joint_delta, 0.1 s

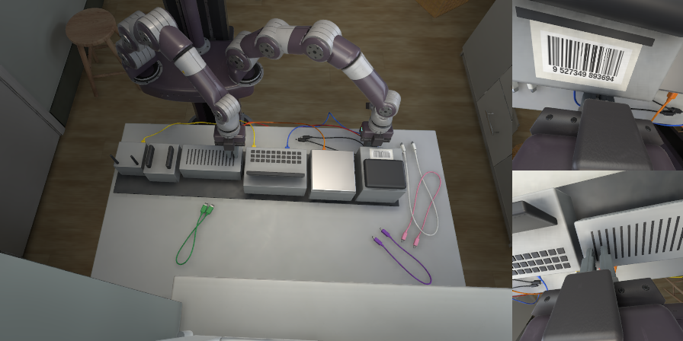R joints -49 32 11 84 -7 48 54, 387 160 95, 14 1 -99, -1 -100 -1, 13. L joints 62 46 8 72 12 50 -70, 337 631 49, 18 -1 -98, -1 -100 1, 11. Torso joints 619. Base. Camera 914 281 1139, -41 -3 -91, -4 100 -2

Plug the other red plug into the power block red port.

R501506510507506481502501 L497506497492498505506490 T499 B500500500
